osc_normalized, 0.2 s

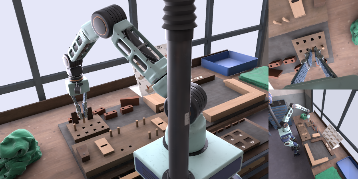R 579 145 119, 1 0 -100, 10 100 0, 12. Base. Camera -449 490 731, 76 -49 -43, -56 -82 -7

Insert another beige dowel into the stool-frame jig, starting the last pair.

[-0.256, -0.091, 0.093, 0.000, 0.000, 0.000, 1.00, 0.000, 0.000, 0.000]
